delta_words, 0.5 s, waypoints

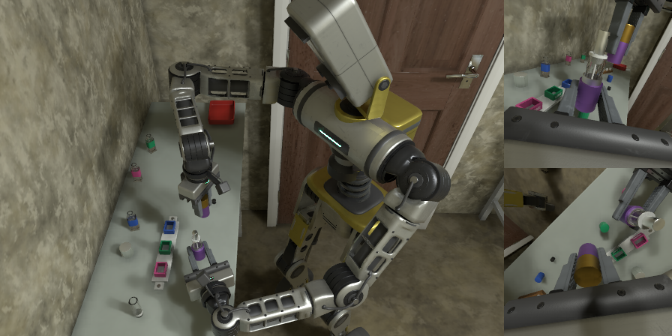R -132 806 668, 0 100 0, -47 0 -88, 31. L -144 870 580, -38 0 92, 92 -1 38, 30. Base. Camera 969, 0 71 71, 100 1 0

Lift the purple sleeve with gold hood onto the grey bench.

R right 3 down 73 away 23 cw 61 close 31 L right 0 close 30 B500500500
